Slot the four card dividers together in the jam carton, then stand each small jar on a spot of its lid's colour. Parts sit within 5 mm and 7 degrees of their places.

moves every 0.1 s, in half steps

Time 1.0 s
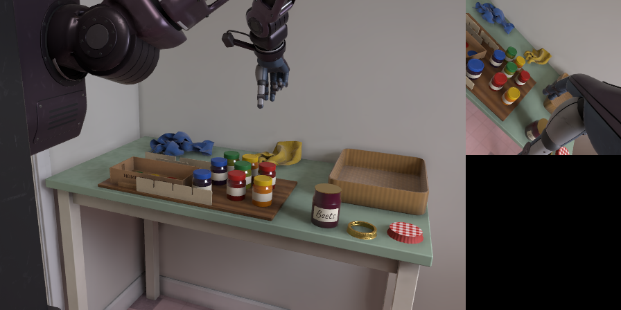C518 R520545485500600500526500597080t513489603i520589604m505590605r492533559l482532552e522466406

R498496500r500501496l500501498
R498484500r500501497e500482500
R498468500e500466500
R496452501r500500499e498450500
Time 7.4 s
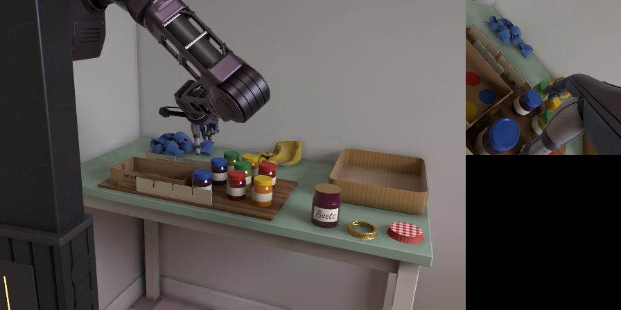C518 R480588539509598518520481596080t513489603i520589604m505590605r492534556l482533550e505536450

R410504521518508499500e417578498
R419496521516510500500e420566502
R432492517516510500500e428552502
R444490514512510499500
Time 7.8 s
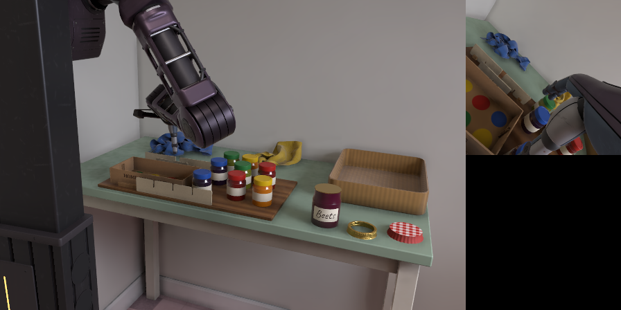C518 R467587542511596526525472593080t513489603i520589604m505590605r492534556l482533550e490549450

R457490511510506499500
R469490510506504500500
R483494506504502501500
R491498504502502500500
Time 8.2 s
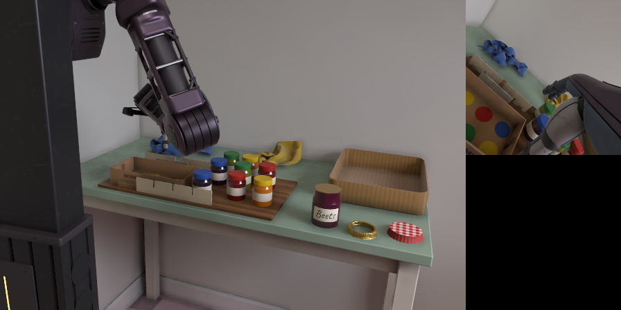C518 R461585544512594531529467590080t513489603i520589604m505590605r492534556l482533550e483554450

R496502501
hold
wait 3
R500504500
R498504500
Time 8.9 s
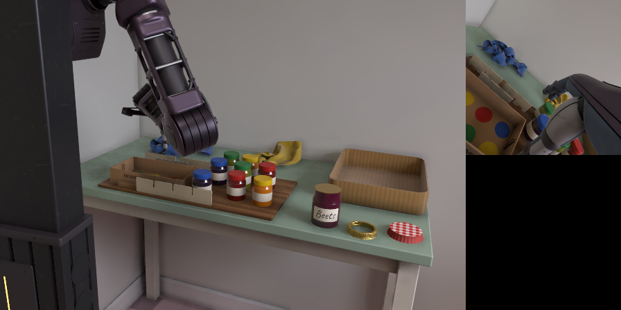C518 R461585544512594531529467590080t513489603i520589604m505590605r492534556l482533550e482554450

hold
hold
hold
R500506500t500506501i500492501m500493500
R501510498t500512501i500485501m500488500
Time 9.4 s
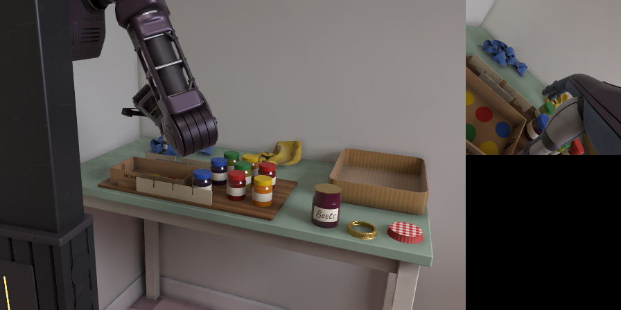C518 R461585544512594531529467590080t513492604i520584605m505586605r492534556l482533550e482554450

R505516495t500512501m500488500
R504518493t500512500i500489500m500488500
R506522490t500512500i500489500m500488500
R506524490t500513500i500488500m500488500
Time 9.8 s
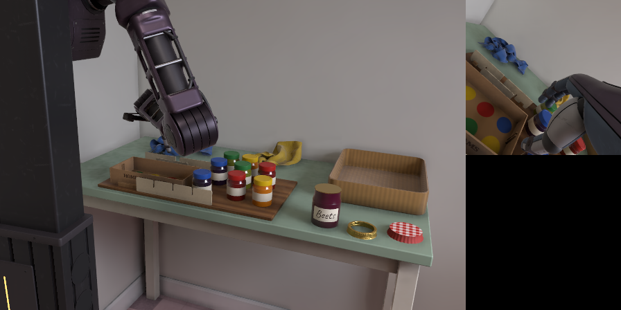C518 R462588543512594531529467590053t513506605i520571605m505573605r492534556l482533550e482554448

R508528490t500513500i500488500m500488500
R510532489t500511500i500488500m500488500
R511532487t500510500i500494500m500488500
R511534485t500509500i500494500m500495500
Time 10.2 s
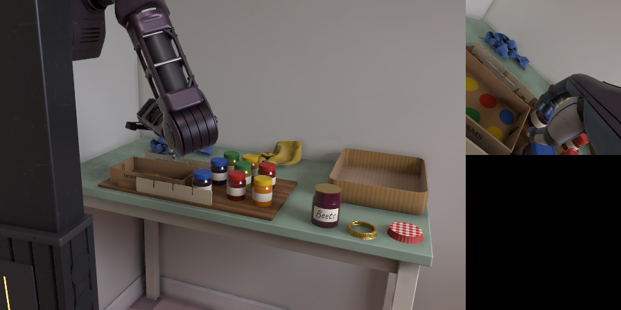C518 R464594540512594531529467590023t513521605i520556606m505556606r492534556l482533550e482553445

R511534485t500503500i500496500m500495500
R509536485t500504500
R511534487t501508497i499495498m500494498r500500499l500500499
R509534487t500501500i500499500m500499500r500499500
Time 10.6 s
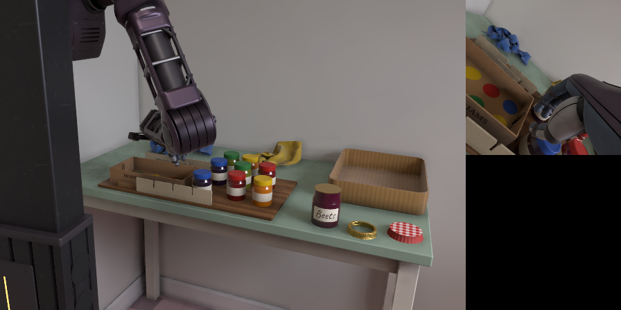C518 R466600537512594531529467590011t513528604i519551605m505552605r492534555l482533550e482552443

R511534487t499500500i500501500r500499500
R509534485t499497501r500500501l501500500e500494492
R509534485r500501500
R509532487
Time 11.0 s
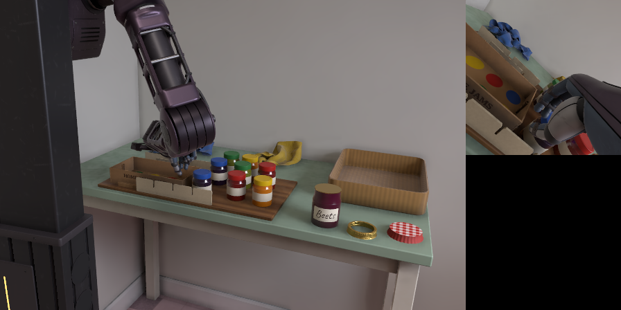C518 R468606535512594531529467590015t512526604i520553605m505553605r492534556l482533550e481551441

R510530489
R508526490
R506522490
R504520493
